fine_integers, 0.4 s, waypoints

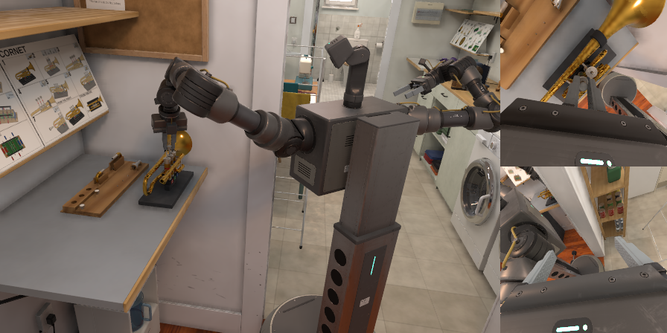R 196 -429 301, 32 81 -49, 87 -46 -18, 110. L 325 560 176, 26 -3 -97, -13 -99 0, 16. Base. Camera -888 944 699, 78 -46 -43, -49 -87 5
19606,-42856,30143,-19969,-10623,-10098,11000,32492,56029,17595,30933,-2038,4110,1566,0,0,0

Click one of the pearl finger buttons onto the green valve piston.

19626,-42812,30141,-19973,-10625,-10094,11000,32525,56026,17460,31032,-1202,4087,3066,-4,-1,3
